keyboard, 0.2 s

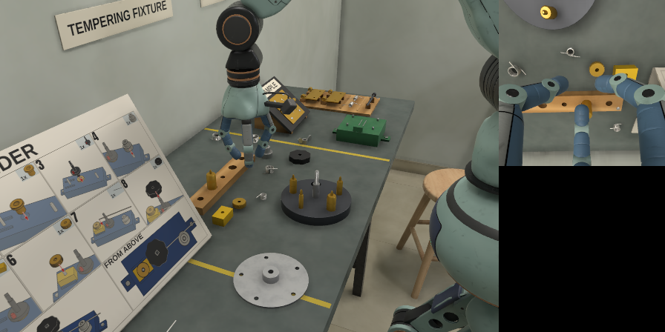R -18 394 749, 1 100 0, -85 1 -53, 35, tips 0 -25 146, 22 12 146, -22 12 147. Base. Camera 1357, -2 49 87, 100 4 0

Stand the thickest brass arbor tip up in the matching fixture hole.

> a50 f8 w20 q1
